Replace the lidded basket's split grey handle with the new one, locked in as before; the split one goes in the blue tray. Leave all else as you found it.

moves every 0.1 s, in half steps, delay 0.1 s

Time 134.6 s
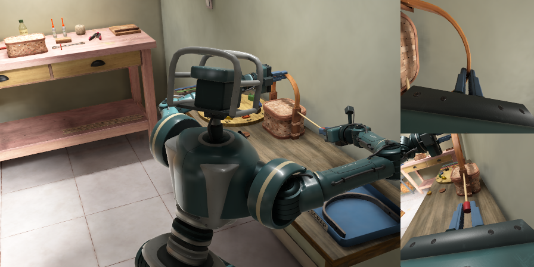C527 R609688616467532589594500535016e622652495 L586655676594498535498400499008e465673636

R467500586e469498585
R467498584e466502582
R468500580
R473500563
R480500542
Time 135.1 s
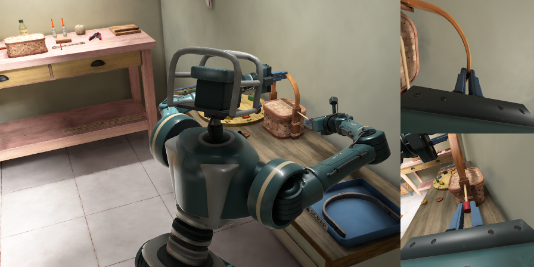C527 R601688635467533589594500535016e614652514 L586655676594498535498400499008e465673636

R489500524
hold
hold
hold
R495500509500500500500 L502518501
R494500515 L501520502
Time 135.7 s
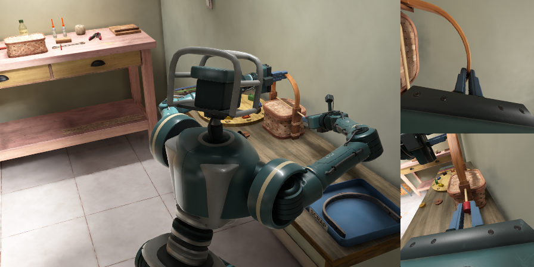C527 R600688638467533589594500534016e612652516 L586655676594498535498400499008e465673636

R490500522
R489500526
R489500526500500500500
R489500526
R488500528
